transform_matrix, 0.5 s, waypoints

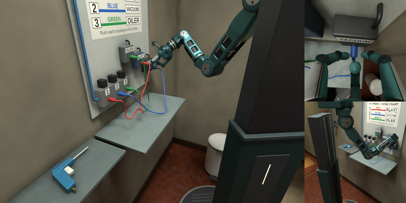R 469 347 207, 26 47 -84, 61 -76 -23, 32, tips 0 -25 147, 22 13 152, 18 -11 99. Base. Camera -584 418 502, 89 -3 -45, -5 -100 -2
matrix: 0.749 0.609 0.264 0.469 0.454 -0.760 0.466 0.347 0.484 -0.229 -0.845 0.207; gripper: 0.032; thumb: 0.000 -0.025 0.147; index: 0.022 0.013 0.152; middle: 0.018 -0.011 0.099
base: 0.000 0.000 0.000

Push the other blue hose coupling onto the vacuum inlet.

matrix: 0.749 0.608 0.262 0.426 0.454 -0.760 0.465 0.271 0.482 -0.230 -0.845 0.247; thumb: 0.000 -0.026 0.147; index: 0.023 0.014 0.152; middle: 0.019 -0.010 0.099
